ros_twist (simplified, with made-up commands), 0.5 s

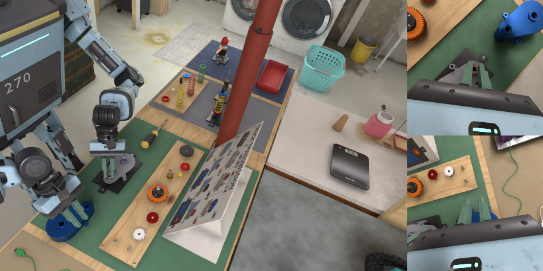R 491 -276 119, 51 -2 -86, -6 -100 -1, 16. L 433 -76 53, 28 -44 -85, -85 -53 0, 12. Base. Camera 841 -521 884, -17 68 -71, 91 39 16

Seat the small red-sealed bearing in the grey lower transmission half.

right_twist: {linear: {x: 0.000, y: 0.000, z: 0.000}, angular: {x: 0.00, y: 0.00, z: 0.00}}
right_gripper: {position: 0.016}
left_twist: {linear: {x: 0.003, y: -0.006, z: -0.031}, angular: {x: 0.00, y: 0.00, z: 0.00}}
left_gripper: {position: 0.012}
cmd_vel: {linear: {x: -0.001, y: 0.000}, angular: {z: 0.000}}
